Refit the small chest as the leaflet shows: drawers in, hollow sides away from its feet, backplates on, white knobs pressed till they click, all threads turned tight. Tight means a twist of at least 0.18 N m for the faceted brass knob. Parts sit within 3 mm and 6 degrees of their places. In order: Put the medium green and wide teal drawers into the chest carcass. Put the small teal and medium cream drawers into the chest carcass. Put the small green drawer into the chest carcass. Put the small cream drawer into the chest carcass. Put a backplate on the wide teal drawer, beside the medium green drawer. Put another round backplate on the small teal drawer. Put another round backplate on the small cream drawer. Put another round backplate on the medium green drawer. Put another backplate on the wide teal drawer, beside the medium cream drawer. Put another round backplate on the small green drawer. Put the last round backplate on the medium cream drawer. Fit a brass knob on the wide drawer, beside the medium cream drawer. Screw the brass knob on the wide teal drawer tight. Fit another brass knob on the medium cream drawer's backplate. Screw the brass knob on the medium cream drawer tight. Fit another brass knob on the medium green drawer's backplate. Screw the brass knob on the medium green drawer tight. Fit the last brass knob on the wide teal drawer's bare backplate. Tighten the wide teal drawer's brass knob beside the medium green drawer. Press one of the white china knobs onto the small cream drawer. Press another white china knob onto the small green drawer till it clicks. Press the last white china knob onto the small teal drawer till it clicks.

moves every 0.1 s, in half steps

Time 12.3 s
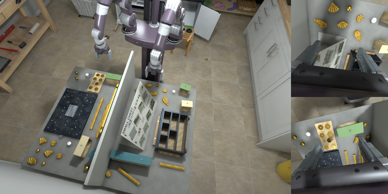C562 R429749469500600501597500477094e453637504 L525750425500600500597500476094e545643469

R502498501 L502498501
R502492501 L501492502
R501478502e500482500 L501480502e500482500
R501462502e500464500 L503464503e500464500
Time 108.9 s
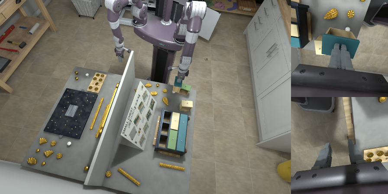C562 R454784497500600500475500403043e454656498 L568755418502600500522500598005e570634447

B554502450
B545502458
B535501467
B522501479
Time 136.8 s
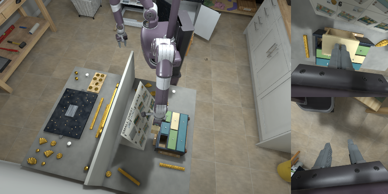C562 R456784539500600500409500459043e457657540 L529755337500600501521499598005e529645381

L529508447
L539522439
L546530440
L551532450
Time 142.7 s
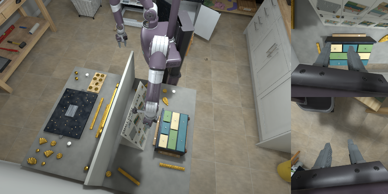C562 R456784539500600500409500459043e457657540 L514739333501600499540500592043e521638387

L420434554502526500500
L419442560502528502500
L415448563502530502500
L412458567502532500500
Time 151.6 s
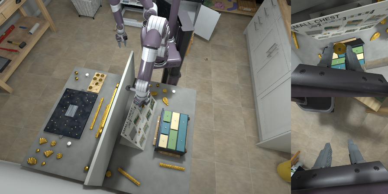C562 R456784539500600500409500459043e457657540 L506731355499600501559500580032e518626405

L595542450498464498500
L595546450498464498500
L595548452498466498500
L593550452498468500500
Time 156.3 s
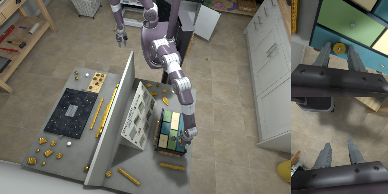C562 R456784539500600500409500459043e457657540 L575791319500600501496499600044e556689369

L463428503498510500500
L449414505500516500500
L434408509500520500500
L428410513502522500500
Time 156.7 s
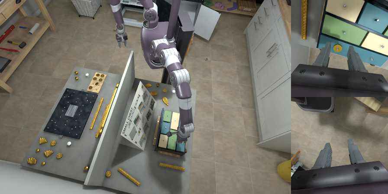C562 R456784539500600500409500459043e457657540 L565774319501600500507500600044e550672370

L425414516502524502500
L423418520502526502500
L422420524502528500500
L419422530502530500500
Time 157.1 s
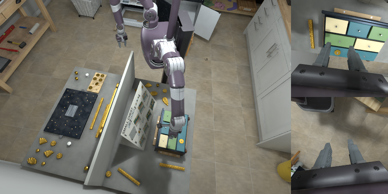C562 R456784539500600500409500459043e457657540 L549758323501600500525500597044e540655375

L417424533502530502500
L418428539502530502500
L417432543500532502500
L417438547500532500500
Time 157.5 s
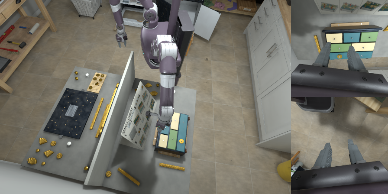C562 R456784539500600500409500459043e457657540 L532743330500600499545500589044e531642384

L416442553502534500500
L417448560502534502500
L419452566502534502500
L418456570502536500500
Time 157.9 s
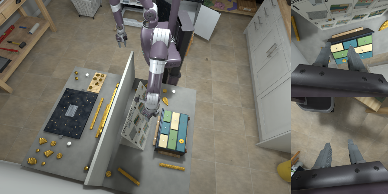C562 R456784539500600500409500459043e457657539 L514732341500600499565500576044e522632396

L419460574502536500500
L421466576502536502500
L423472580502536502500
L422476582502536500500
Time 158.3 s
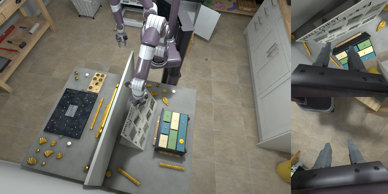C562 R456784539500600500409500459043e457657539 L497725356500600499583500556044e516625408

L424480585502536500500
L426484585502536502500
L428488587502536502500
L429492589502534500500
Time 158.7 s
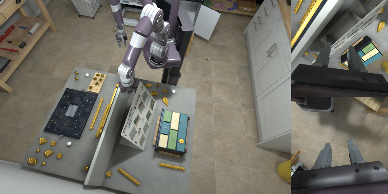C562 R456784539500600500409500459043e457657539 L481722373500600499594500533044e512622419

L429498589502534500500
L431502592504534503500
L431506592504534503500
L433510590502532502500
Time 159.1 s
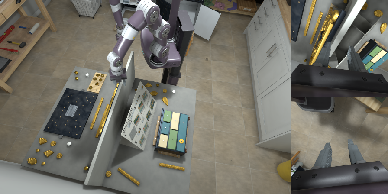C562 R456784539500600500409500459043e457657539 L466723392500600500600500510044e508621426

L435516590502532500500
L435522592502532500500
L437528590502530502500
L440532589502530502500
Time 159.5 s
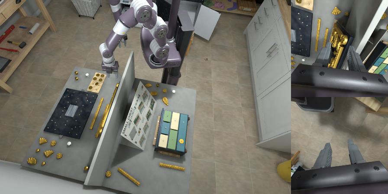C562 R456784539500600500409500459043e457657539 L452727410501600499599499488044e499623431

L442538589502528502500
L442544587502526502500
L444550585502526502500
L446556584502524502500
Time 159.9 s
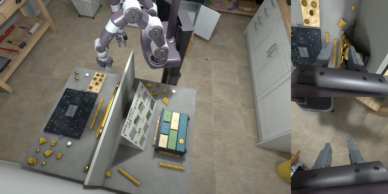C562 R456784539500600500409500459043e457657539 L440737428500600499595499469044e487629437

L449562578502522500500
L452568574502520500500
L456574573502518502500
L460578569502516502500
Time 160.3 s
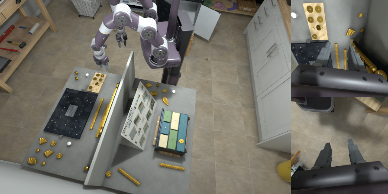C562 R456784539500600500409500459043e457657539 L429751444501600499589499455044e474640444

L463584568502514502500
L463586564502512502500
L466588560502512502500
L468592556502510502500
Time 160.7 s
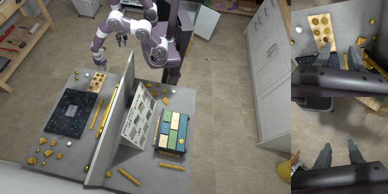C562 R456784539500600500409500459043e457657540 L421768457501600500585499447044e463656452

L471596553502508502500
L473598551502508502500
L476600547500506502500
L478602543500504502500
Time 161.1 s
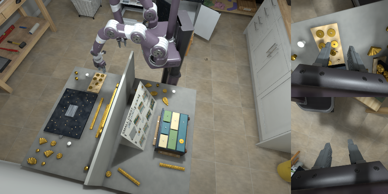C562 R456784539500600500409500459043e457657540 L415789467501600499582499443044e456676460

L483594536502504502500
L488582527
L492556517
L497528508
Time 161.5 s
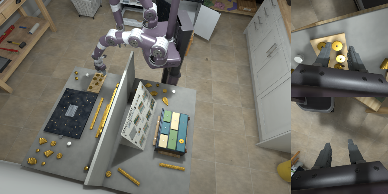C562 R456784540500600500409500459043e457657540 L412805473501600500581499441044e455694463

hold
hold
hold
L502498498
hold
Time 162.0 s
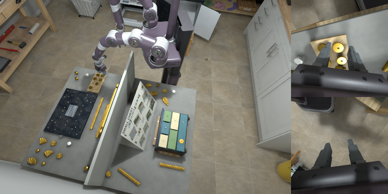C562 R456784540500600500409500459043e457657540 L412807474500600500581500441044e455695464

L504498497
L505498495
hold
L502498498
hold
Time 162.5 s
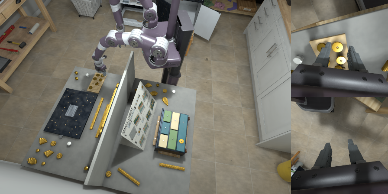C562 R456784540500600500409500459043e457657540 L412807473500600500581500441044e455695463

L500500500
L495508495
L489520490500500502500
L491526491
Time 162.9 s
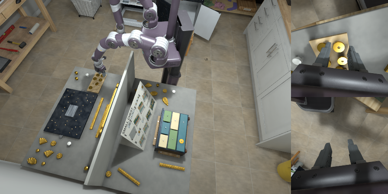C562 R456784540500600500409500459043e457657540 L410810472500600500581500441044e454698463

L497526496
L500516498
hold
hold
hold
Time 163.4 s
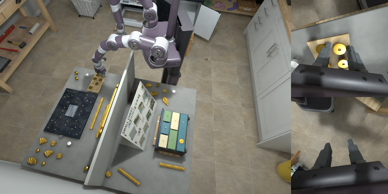C562 R456784540500600500409500459043e457657540 L410813472500600500581500441044e455702462

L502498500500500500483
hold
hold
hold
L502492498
